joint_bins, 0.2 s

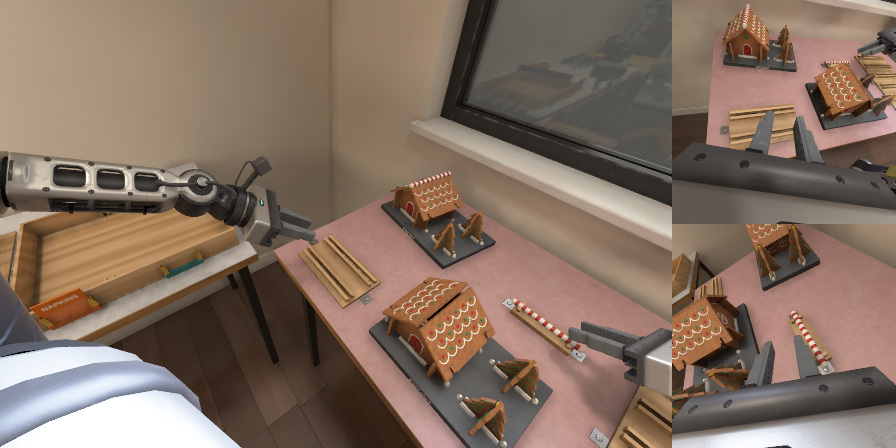R joints 74 55 -111 80 -16 25 -84, 532 -211 100, 41 70 -58, 78 -60 -16, 28. L joints 78 89 -106 114 -48 18 -63, 430 300 184, 58 -58 -57, -70 -71 1, 28. Torso joints 469. Base. Camera 112 43 568, 63 38 -68, 51 -86 0

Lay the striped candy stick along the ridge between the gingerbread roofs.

119 105 136 80 122 161 107 65 128 128 128 128 129 128 127 65 128 128 128 128
